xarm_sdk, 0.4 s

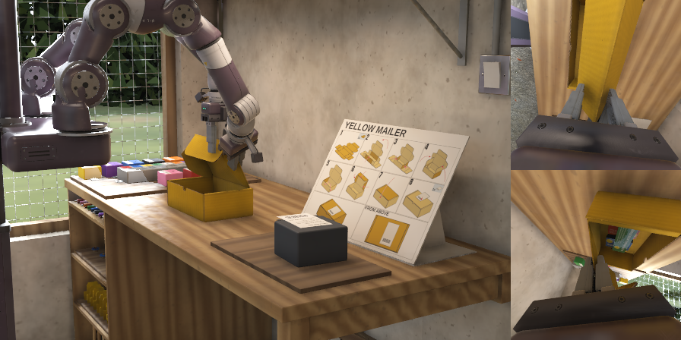R 499 -81 995, 23 67 -70, -91 -11 -40, 8. L 468 -58 1034, -2 0 -100, 100 4 -2, 42. Base. Camera -375 -1799 1316, 47 86 -17, 88 -48 0
right.set_servo_cartesian([499.1, -81.2, 994.7, -150.2, 35.7, -64.8])
right.set_gripper_position(73)
left.set_servo_cartesian([467.9, -58.4, 1034.3, -179.0, 0.0, 92.1])
left.set_gripper_position(384)
base.move(0.0, 0.0, 0.0)

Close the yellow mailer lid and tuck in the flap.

right.set_servo_cartesian([502.0, -87.2, 994.6, -147.6, 37.7, -66.1])
right.set_gripper_position(417)
left.set_servo_cartesian([466.9, -57.4, 1029.8, -178.8, -0.1, 92.1])
left.set_gripper_position(355)
